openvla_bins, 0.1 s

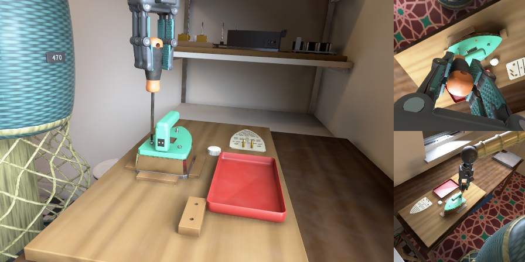R -82 -136 520, -5 95 32, 78 -16 61, 31. Camera 280, 5 -95 -31

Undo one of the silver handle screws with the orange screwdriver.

128 128 127 125 166 141 48
